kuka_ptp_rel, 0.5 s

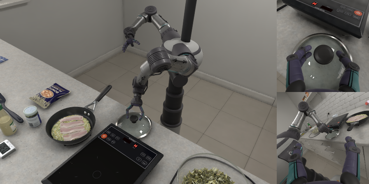R joints 142 67 29 126 24 -43 -1, 269 -92 221, 3 100 -7, 91 -5 -41, 83, tips 0 -50 96, 8 49 97, -8 49 97. L joints 131 32 16 129 66 79 71, 297 327 58, 23 74 -63, 96 -30 0, 49, tips 0 33 96, 8 -27 97, -8 -28 97. Torso joints 359. Camera 377 1080 797, -10 -78 -61, -99 12 1

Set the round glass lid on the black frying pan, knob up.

L: PTP_REL {A1 -1.27, A2 0.14, A3 -0.43, A4 -0.36, A5 -1.18, A6 -0.27, A7 0.86}
L: GRIP(32.8)
L: SET_thumb({thumb_x 0.0, thumb_y -3.7, thumb_z -0.9})
L: SET_index({index_x 0.0, index_y 2.3, index_z 0.1})
L: SET_middle({middle_x 0.0, middle_y 2.6, middle_z 0.1})
